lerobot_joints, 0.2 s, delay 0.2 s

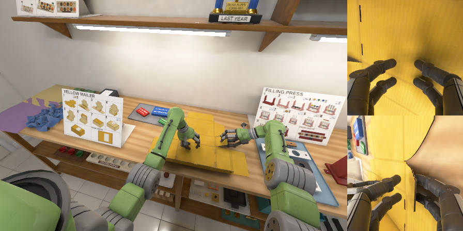R joints 13 46 25 13 87 -114 111, 668 -141 38, 5 77 -64, 5 -64 -77, 19, tips 18 -14 146, 18 21 146, -18 24 146, -18 -14 147. L joints -7 10 52 46 66 -123 -23, 592 34 26, 8 -40 -91, -18 89 -41, 29, tips 18 22 147, 18 -23 147, -18 -23 147, -18 23 147. Torso joints 640. Base. Camera 113 22 674, 72 19 -66, 26 -97 0
{"right_j1.pos": 13.4, "right_j2.pos": 46.3, "right_j3.pos": 24.6, "right_j4.pos": 12.7, "right_j5.pos": 87.3, "right_j6.pos": -114.4, "right_j7.pos": 111.5, "right_grip.pos": 15, "right_thumb_x.pos": 18.4, "right_thumb_y.pos": -14.0, "right_thumb_z.pos": 146.4, "right_index_x.pos": 18.4, "right_index_y.pos": 20.9, "right_index_z.pos": 146.5, "right_middle_x.pos": -18.4, "right_middle_y.pos": 23.9, "right_middle_z.pos": 146.3, "right_ring_x.pos": -18.4, "right_ring_y.pos": -14.2, "right_ring_z.pos": 146.6, "left_j1.pos": -7.3, "left_j2.pos": 9.9, "left_j3.pos": 52.5, "left_j4.pos": 46.0, "left_j5.pos": 66.2, "left_j6.pos": -123.5, "left_j7.pos": -22.8, "left_grip.pos": 23, "left_thumb_x.pos": 18.4, "left_thumb_y.pos": 22.4, "left_thumb_z.pos": 146.6, "left_index_x.pos": 18.4, "left_index_y.pos": -22.8, "left_index_z.pos": 146.7, "left_middle_x.pos": -18.4, "left_middle_y.pos": -22.8, "left_middle_z.pos": 146.7, "left_ring_x.pos": -18.4, "left_ring_y.pos": 22.9, "left_ring_z.pos": 146.7, "t1.pos": 639.9, "forward.pos": 0.0, "left.pos": 0.0, "turn_left.pos": 0.0}

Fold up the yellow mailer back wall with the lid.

{"right_j1.pos": 13.4, "right_j2.pos": 47.8, "right_j3.pos": 22.5, "right_j4.pos": 12.6, "right_j5.pos": 87.1, "right_j6.pos": -114.1, "right_j7.pos": 110.2, "right_grip.pos": 10, "right_thumb_x.pos": 18.4, "right_thumb_y.pos": -7.3, "right_thumb_z.pos": 146.4, "right_index_x.pos": 18.4, "right_index_y.pos": 20.8, "right_index_z.pos": 146.2, "right_middle_x.pos": -18.4, "right_middle_y.pos": 24.1, "right_middle_z.pos": 146.3, "right_ring_x.pos": -18.4, "right_ring_y.pos": -6.4, "right_ring_z.pos": 146.7, "left_j1.pos": -7.3, "left_j2.pos": 9.4, "left_j3.pos": 51.3, "left_j4.pos": 46.6, "left_j5.pos": 65.6, "left_j6.pos": -121.6, "left_j7.pos": -24.0, "left_grip.pos": 28, "left_thumb_x.pos": 18.3, "left_thumb_y.pos": 28.9, "left_thumb_z.pos": 149.1, "left_index_x.pos": 18.4, "left_index_y.pos": -23.1, "left_index_z.pos": 146.8, "left_middle_x.pos": -18.4, "left_middle_y.pos": -23.2, "left_middle_z.pos": 146.8, "left_ring_x.pos": -18.4, "left_ring_y.pos": 22.8, "left_ring_z.pos": 146.8, "t1.pos": 639.4, "forward.pos": 0.0, "left.pos": 0.0, "turn_left.pos": 0.0}
